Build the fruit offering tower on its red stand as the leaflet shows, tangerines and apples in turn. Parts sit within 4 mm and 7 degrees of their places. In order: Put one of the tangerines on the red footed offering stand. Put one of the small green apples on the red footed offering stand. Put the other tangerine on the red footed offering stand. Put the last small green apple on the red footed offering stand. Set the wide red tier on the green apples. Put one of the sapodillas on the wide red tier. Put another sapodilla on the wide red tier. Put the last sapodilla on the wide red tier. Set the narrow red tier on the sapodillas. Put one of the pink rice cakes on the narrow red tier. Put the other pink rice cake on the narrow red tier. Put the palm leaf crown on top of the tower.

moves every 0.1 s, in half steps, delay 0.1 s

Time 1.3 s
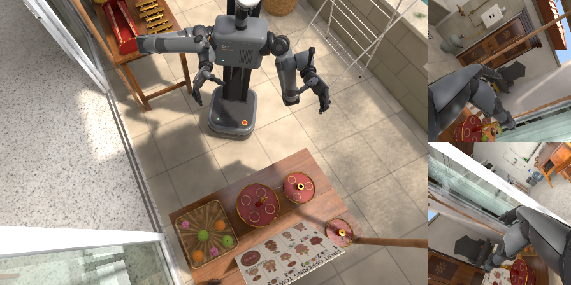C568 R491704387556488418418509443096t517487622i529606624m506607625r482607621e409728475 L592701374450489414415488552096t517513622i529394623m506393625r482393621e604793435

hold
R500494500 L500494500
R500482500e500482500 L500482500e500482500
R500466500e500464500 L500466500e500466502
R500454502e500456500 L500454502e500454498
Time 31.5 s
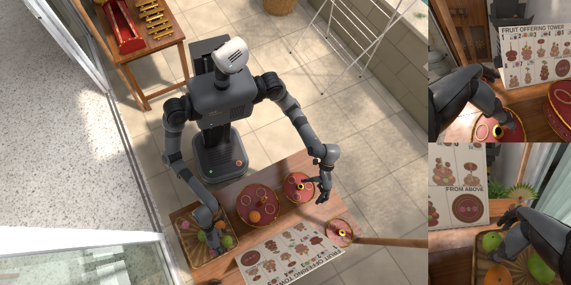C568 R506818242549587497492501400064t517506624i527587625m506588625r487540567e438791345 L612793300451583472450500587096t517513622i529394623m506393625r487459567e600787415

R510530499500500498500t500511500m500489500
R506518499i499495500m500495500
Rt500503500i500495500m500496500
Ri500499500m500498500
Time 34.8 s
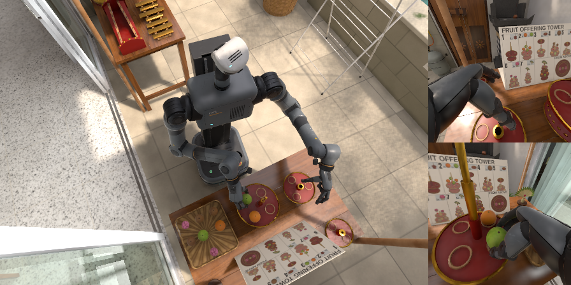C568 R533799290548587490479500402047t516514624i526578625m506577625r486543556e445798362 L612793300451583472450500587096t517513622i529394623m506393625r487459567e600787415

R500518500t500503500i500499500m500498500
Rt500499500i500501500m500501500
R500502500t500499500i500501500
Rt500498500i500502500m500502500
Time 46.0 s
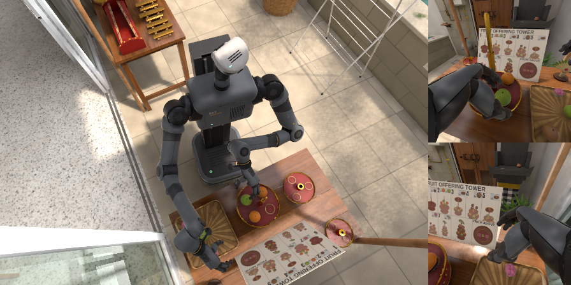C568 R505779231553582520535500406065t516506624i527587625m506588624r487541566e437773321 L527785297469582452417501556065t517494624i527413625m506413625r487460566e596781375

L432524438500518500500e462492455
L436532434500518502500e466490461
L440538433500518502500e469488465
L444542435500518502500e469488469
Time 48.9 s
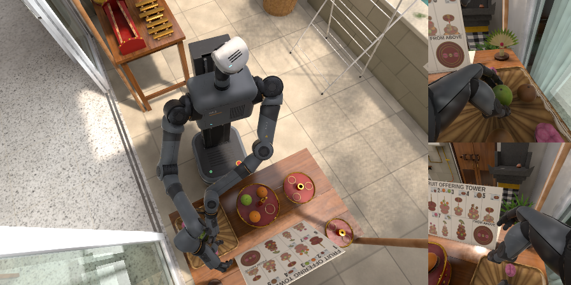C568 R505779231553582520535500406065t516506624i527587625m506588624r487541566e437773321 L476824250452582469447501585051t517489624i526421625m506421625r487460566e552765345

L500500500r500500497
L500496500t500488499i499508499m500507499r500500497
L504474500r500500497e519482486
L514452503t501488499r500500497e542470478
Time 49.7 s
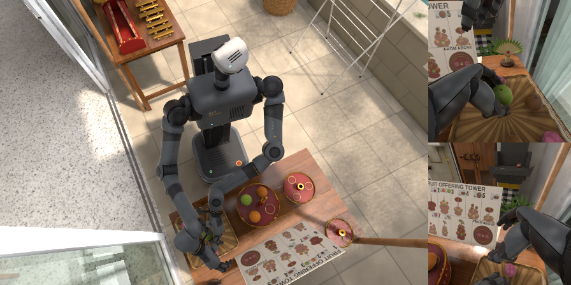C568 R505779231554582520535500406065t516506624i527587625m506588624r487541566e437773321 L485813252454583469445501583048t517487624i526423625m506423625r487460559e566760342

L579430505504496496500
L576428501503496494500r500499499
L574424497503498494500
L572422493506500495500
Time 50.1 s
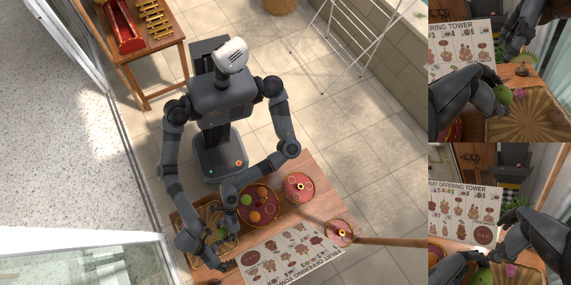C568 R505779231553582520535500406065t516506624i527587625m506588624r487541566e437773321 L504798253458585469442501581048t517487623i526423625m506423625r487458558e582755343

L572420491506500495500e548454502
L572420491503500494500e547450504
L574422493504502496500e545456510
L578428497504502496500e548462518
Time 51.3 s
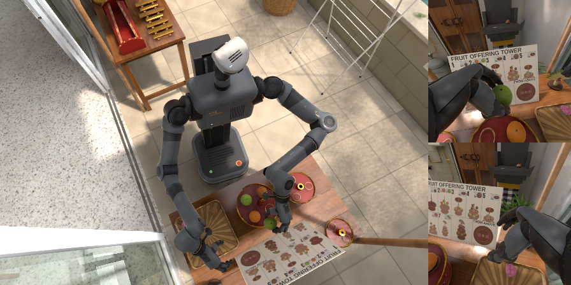C568 R505779231553582520535500406065t516506624i527587625m506588624r487541566e437773321 L556773264460586469442502581048t517487623i526423625m506423625r487458557e620743369

L526570568497480506500
L516568561496480504500
L508550543498486502500
L504532526498492502500
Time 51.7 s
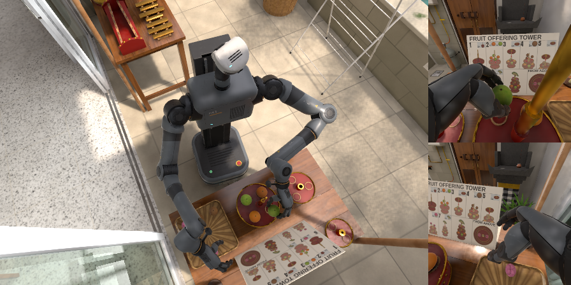C568 R505779231553582520535500406065t516506624i527587625m506588624r487541566e437773321 L563788278461583460430502572048t517487623i526423625m506423625r487458557e624750384

L501518514500494502500
L501510508
hold
hold
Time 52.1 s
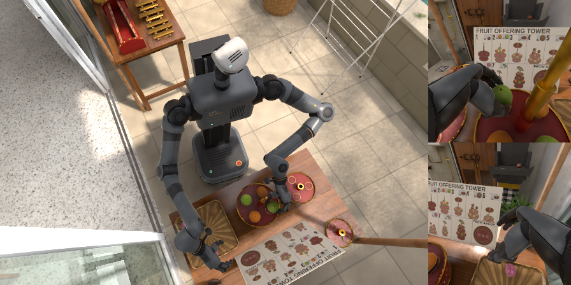C568 R505779231553582520535500406065t516506624i527587625m506588624r487541566e437773321 L564792282461582458427501568048t517487623i526423625m506423625r487458557e624753388

hold
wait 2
L496520496
L493538493e491516495
L495540494e492516497
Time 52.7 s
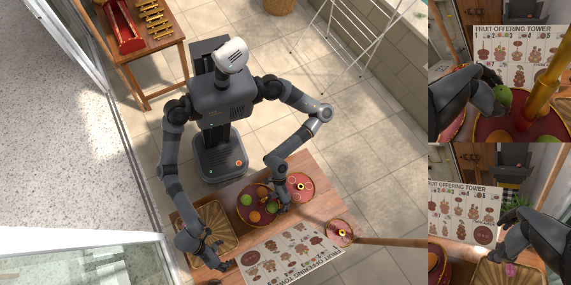C568 R505779231553582520535500406065t516506624i527587625m506588624r487541566e437773321 L563796282462582458427501568048t517487623i526423625m506423625r487458557e624754387

L498530498t501490499i500505499m500504499r500499499e494514501
L498518500t500497500i500502500m500501500r500500499e498508502
Lt500501500i500499500m500499500r500501500
Lt500501500i500499500m500499500r500501501
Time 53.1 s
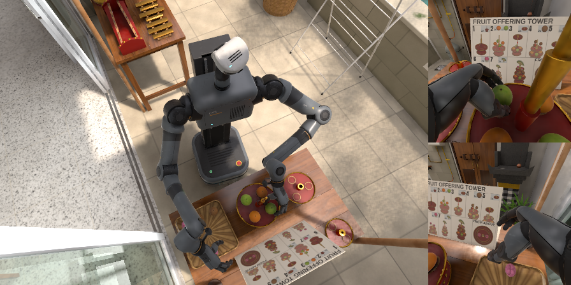C568 R505779231553582520535500406065t516506624i527587625m506588624r487541566e437773321 L562801281462582458427501568049t516488623i526422625m506423625r486458556e622757387

Lt500502500i500498500m500498500
Lt500502500i500498500m500498500
Lt500505500i501493500m500493500r500500501
Lt500506500i501492500m500491500r500501505
Lt500504500m500493500r500502506
Lr500501506
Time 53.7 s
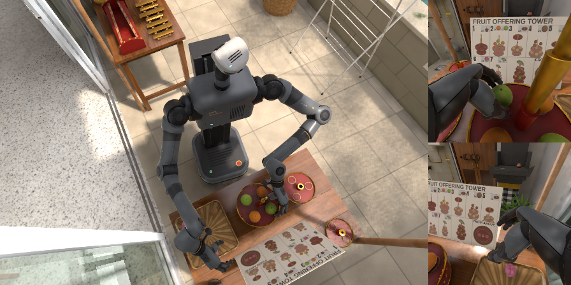C568 R505779231553582520535500406065t516506624i527587625m506588624r487541566e437773321 L562801281461582458427501568061t516493624i527415625m506415625r487459559e622757387

R504498502t500502500i500497500m500497500 L502496502r500500504
R523496512500500502500t500507500i500495500m500495500 L507478507t501500500r500500503
R546490522500502504500t500510500m500495500 L513460515
R571484534498502504500t500504500i500495500m500495500 L533454527500504500500
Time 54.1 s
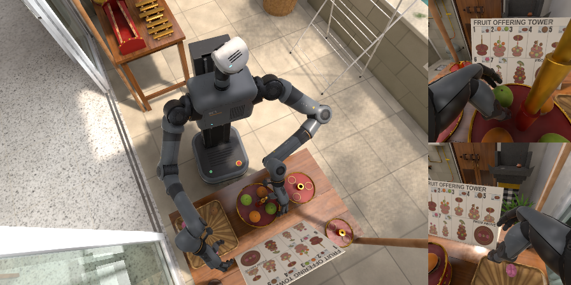C568 R507779232553582520535500406061t516508624i527585625m506585624r487541566e438773321 L563799281462582458427501568066t516495623i527412625m506412625r487460565e623755387

R590482542496502504500t500503500i500495500m500495500 L554456539500506500500
R597482545497504506500t501500500i500499500m500499500 L569464548498510500500e533420575
R597480545499504506500t501505500i500498500m500498500r500500499 L577474553500512500500e528404586
R596480543499502506500t500502500i500498500m500498500r500499500 L579478553500512500500e516396587
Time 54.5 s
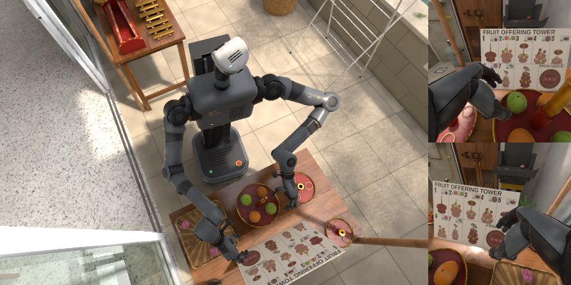C568 R525775240550585518533500406050t517513624i527580625m506580624r487541566e445775321 L574790289460582459430501571066t517495623i527412625m506412625r487460566e630743400

R594482543499502506500t500503500i500497500 L579480553500512500500
R592482544498504504500t500499500i500499500r500500501 L579482553500512500500
R592484544496504504500 L581482553500510502500
R592486544497504506500t500499500 L579482551500510500500
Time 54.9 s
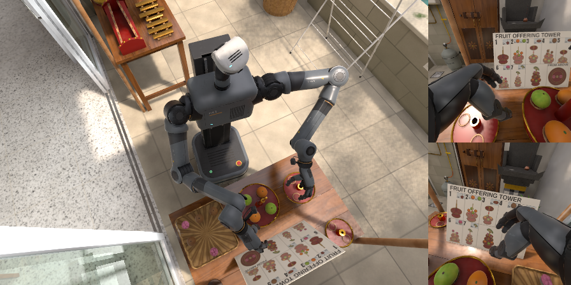C568 R546771249547587516531501405045t517516624i526578625m506578624r487540567e457773319 L592786301456582463437501578066t517495624i527412625m506412625r487460566e631719418

R588486544e549476489 L575482547500512500500
R567490534498502504500e527472483 L556488537500510500500
R542496522e517480488 L539492527502506500500
R532498517500502500500e516488495 L530494521502504502500
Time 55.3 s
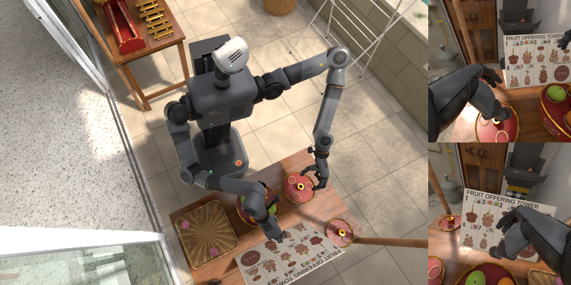C568 R565768258543589513529500404046t517515624i526578625m506578624r487540567e467768317 L607783311454582467443502582066t517495624i527412625m506412625r487460566e625700425

R532496517500502500500e516488495 L528494519500504502500
R532496519e513482491 L528496519500504500500
R538500525500502502500e511476489 L532496523500506500500
R556508541500504502500e517468484 L547492532500508500500
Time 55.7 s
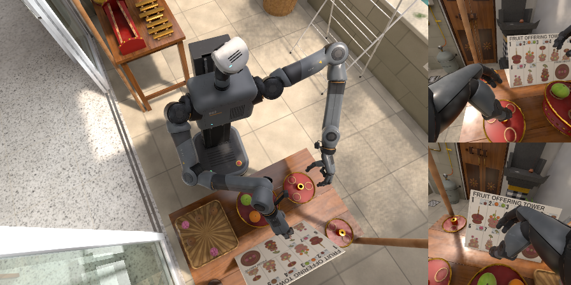C568 R572768262543590512527500404046t517515624i526578625m506578624r487540567e471765315 L613782316453583469446501584066t517495624i527412625m506412625r487460566e623700430

R570520560500504500500e523470488 L555486535500508500500
R567536568500504498500e520478494 L545490530500506500500
R555550571500502496500e510484495 L526494520500504500500
R541564569501500494500e504502502 L513498509
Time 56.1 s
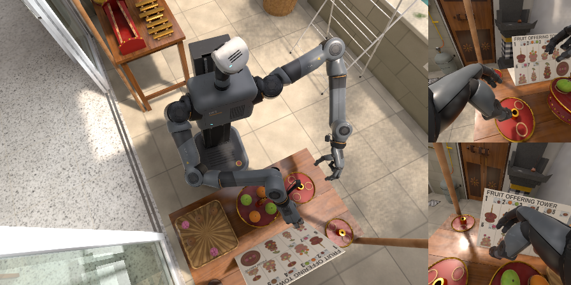C568 R586772274543590511524500403046t517515624i526578625m506578624r487540567e475759313 L624780322451583472451501587066t517495624i527412625m506412625r487460566e621701435

R532570565503498492500e506528518 L504498502
R528576566503496492500e505542528 L502498500
R526576564503496490500e503544532 L502500502
R526578564503494490500e501546534
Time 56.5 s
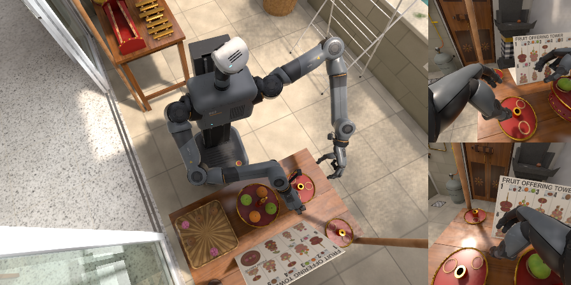C568 R595788289547587512525500403046t517515624i526578625m506578624r487540567e476763316 L626779324451583473452500588066t517495624i527412625m506412625r487460566e620701436

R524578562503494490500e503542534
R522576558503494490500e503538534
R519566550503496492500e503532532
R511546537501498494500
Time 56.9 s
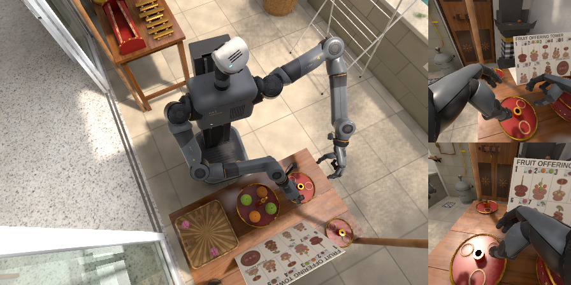C568 R600805303553583516530500404046t517515624i526578625m506578624r487540567e477772323 L626780324451583472452500587066t517495624i527412625m506412625r487460566e620700436

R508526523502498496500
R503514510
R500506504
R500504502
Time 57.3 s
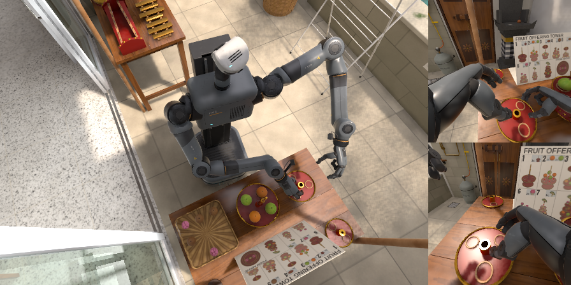C568 R603812308555582518531500405046t517515624i526578625m506578624r487540567e478776327 L626780324451583472452500587066t517495624i527412625m506412625r487460566e620701436

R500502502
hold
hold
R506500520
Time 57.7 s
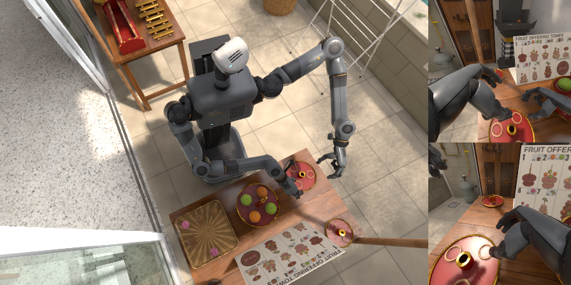C568 R603813309555581518531500405046t517515624i526578625m506578624r487540567e478776327 L626780324451583472451500587066t517495624i527412625m506412625r487460566e620701436

R512498541
R517498557
R520498562e520506520
R515500549e515498509
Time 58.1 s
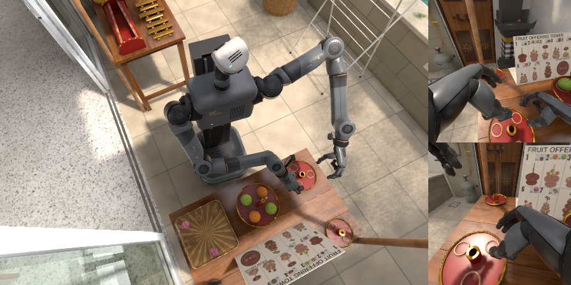C568 R605812317555581518531500405046t517515624i526578625m506578624r487540567e480777330 L626780324451583473452500587066t517495624i527412625m506412625r487460566e620701436

R509500531e510492499
R503500516e505490493
R503500508e503490492
R500500504e501494494
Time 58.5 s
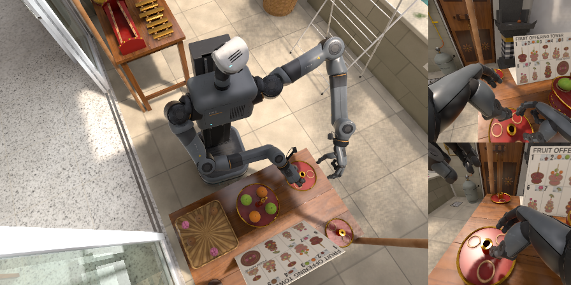C568 R608812324555581518531500405046t517515624i526578625m506578624r487540567e483776331 L626780324451583472451500587066t517495624i527412625m506412625r487460566e620700436

R500500502
hold
hold
R513518507e514486495
R525538514e529474493
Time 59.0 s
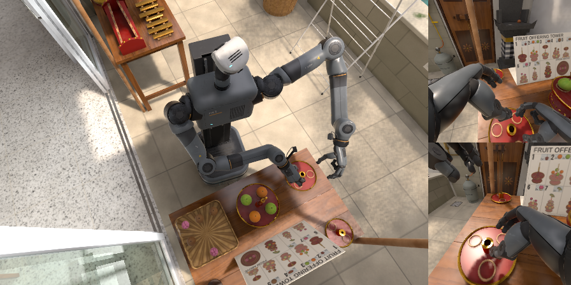C568 R608813325555581518531500405046t517515624i526578625m506578624r487540567e483775330 L626780324451583472452500587066t517495624i527412625m506412625r487460566e620701436

R527546512e534476499
R523546508t500503500i500497500m500498500e530480503
R517538506t500509500i499492500m500492500e527482506
R513530505t500512500i499488500m500488500e521486506
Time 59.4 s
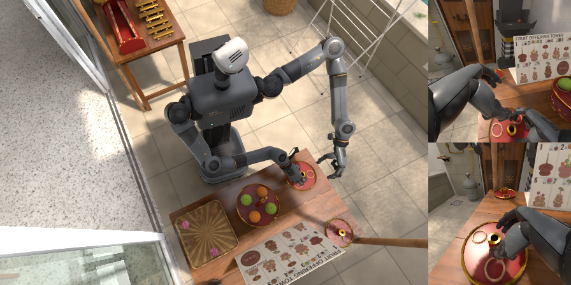C568 R613822327555581518531500405045t517516624i526578625m506577624r487540567e490770330 L626780324451583472451500587066t517495624i527412625m506412625r487460566e620701436

R506518501t500505500i500495500m500495500e512492503
Rt500505498i500498499m500499499r500500499e502496498
Rt501514496i500494498m500497498r500500497
Rt502523493i499489497m500492497
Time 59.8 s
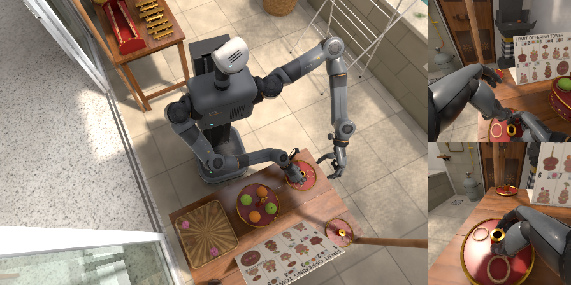C568 R615826328555581518531500405030t517523624i526571625m506570624r487540567e494768331 L626780324451583472452500587066t517495624i527412625m506412625r487460566e620701436

Rt502522493m500491497r500500497
Rt503523493i499486496m500489496r500500497
R498496500r500500497
R496474498r500500497e496482482
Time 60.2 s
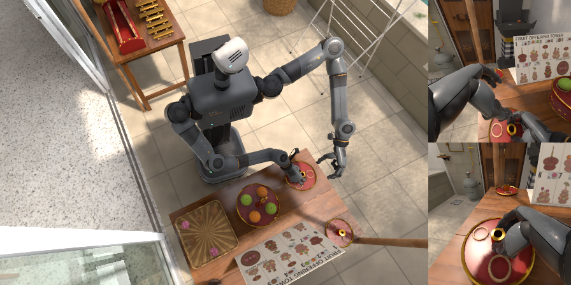C568 R615826328555581518531500405027t516526623i526570624m506569624r487540563e494768331 L626780324451583472452500587066t517495624i527412625m506412625r487460566e620701436

R491448495i499486497m500489497r500500497e491472469
R479428488e476472456
R462416477500502502500r500501497e463472449
R453410472498504502500e459468450
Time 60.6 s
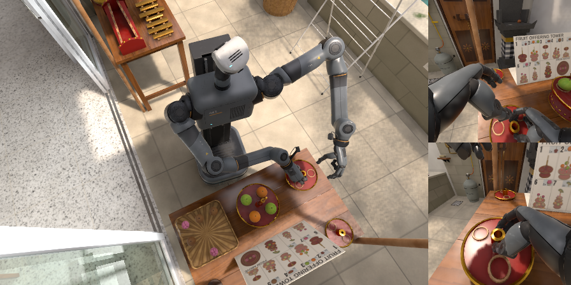C568 R613816327555581518531500405027t516526623i526570625m506569624r487540559e491764324 L626780324451583472451500587066t517495624i527412625m506412625r487460566e620701436

R453408470498504502500e460466454
R453410470500504502500r500501499e460466458
R453410470500504502500e462466463
R453410470498504502500e461464468
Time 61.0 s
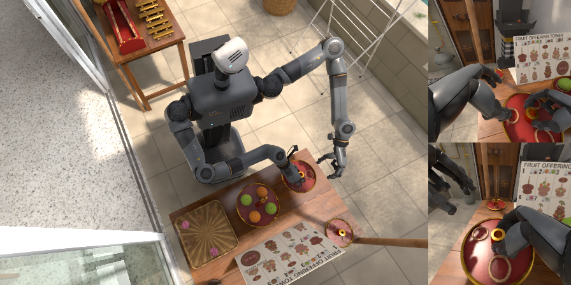C568 R602797320555582516527500404027t516526623i526570625m506568624r487542557e481757314 L626780324451583473452500587066t517495624i527412625m506412625r487460566e620701436

R453410470498504502500e463462469
R453410470500504504500e465462473
R455408470500504504500e466460475
R455408470500504502500e468460479
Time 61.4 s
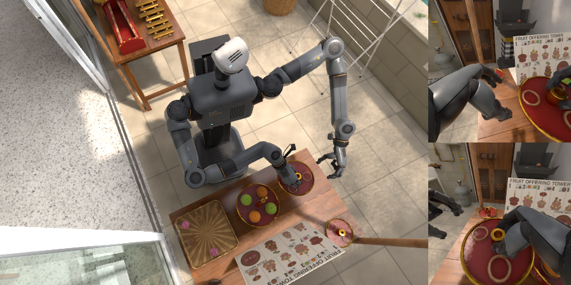C568 R592777313554583513524500403027t516526623i526570625m506568624r487542557e473749307 L626780324451583473452500587066t517495624i527412625m506412625r487460566e620701436

R455408470498504502500e468460481
R453408470498504502500e468458483
R453410470500504502500e473460486
R451412468500506502500e471462489
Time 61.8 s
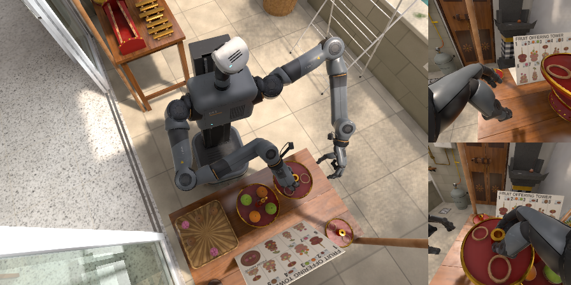C568 R582757307553584511521500402027t516526623i526570625m506568624r487542557e465740303 L626780324451583472452500587066t517495624i527412625m506412625r487460566e620701436

R447416467500506502500t505523493r500501500e463462489
R436426462500504502500
R428440457500506500500
R419460451500508498500
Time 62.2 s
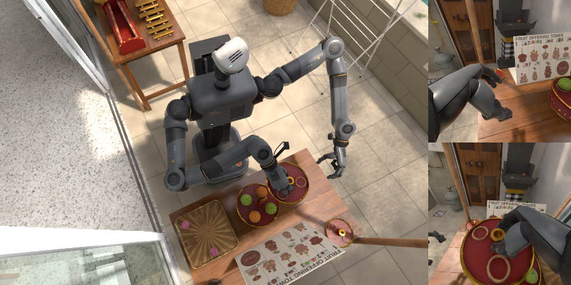C568 R569739299553585509517500402027t518526623i526570625m506568624r486543557e456733301 L626780324451583472452500587066t517495624i527412625m506412625r487460566e620701436

R413478450500508498500
R415494452500506498500e417506514
R428504457502506498500e425508517
R465514473
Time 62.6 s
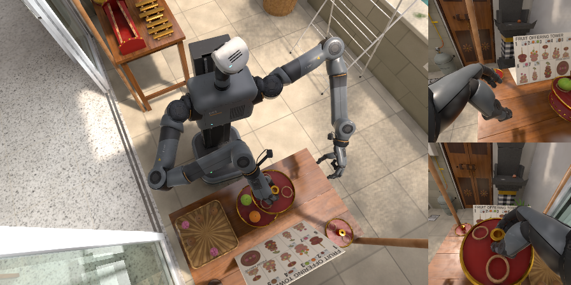C568 R551734289555584506512500401027t518526623i526570625m506568624r486543557e439733303 L626780324451583472452500587066t517495624i527412625m506412625r487460566e620701436

R501520492500502500500
R514516501t502524493
R510508501
R502504500
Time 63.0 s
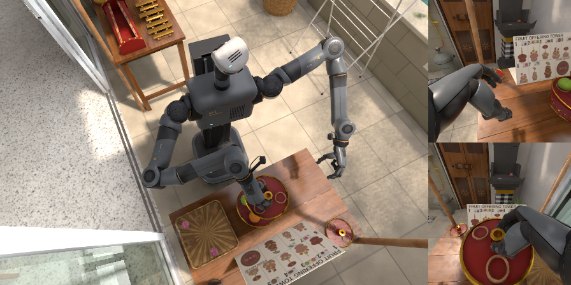C568 R547737285555583506510500400027t518526623i526570625m506568624r486543557e435736304 L626780324451583473451500587066t517495624i527412625m506412625r487460566e620700436

L498498500
hold
hold
hold
